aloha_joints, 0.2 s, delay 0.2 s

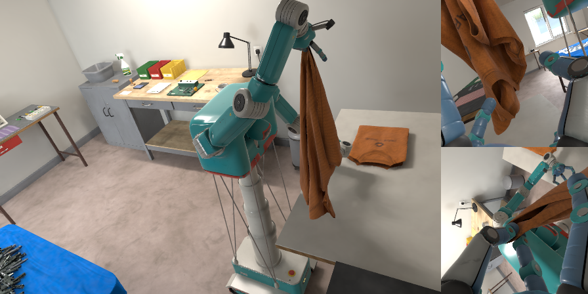R joints 123 33 -26 38 115 -115 -173, 395 -62 1634, -11 70 -70, -51 -65 -57, 0, tips 0 -2 123, 75 0 122, 0 4 127, -75 0 122. L joints 17 21 -21 66 -46 97 -172, 352 130 1006, -27 -91 32, -86 37 34, 73, tips 0 44 123, 96 0 108, 0 -43 123, -95 0 110. Torso joints 593. Base. Camera 759 -1075 2000, -54 65 -54, 84 50 -23
[0.292, 0.369, -0.373, 1.146, -0.800, 1.685, -3.010, 0.58, 0.000, 0.044, 0.123, 0.096, 0.000, 0.108, 0.000, -0.043, 0.123, -0.095, 0.000, 0.110, 2.150, 0.573, -0.458, 0.655, 2.004, -2.012, -3.014, 0.00, 0.000, -0.002, 0.123, 0.075, 0.000, 0.122, 0.000, 0.004, 0.127, -0.075, 0.000, 0.122, 0.593, 0.000, 0.000, 0.000]

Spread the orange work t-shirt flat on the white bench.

[0.291, 0.369, -0.373, 1.146, -0.800, 1.685, -3.010, 0.58, 0.000, 0.044, 0.123, 0.096, 0.000, 0.108, 0.000, -0.043, 0.124, -0.097, 0.000, 0.108, 2.151, 0.573, -0.458, 0.654, 2.004, -2.012, -3.015, 0.00, 0.000, 0.028, 0.096, 0.076, 0.000, 0.122, 0.000, -0.044, 0.080, -0.076, 0.000, 0.121, 0.593, 0.000, 0.000, 0.000]
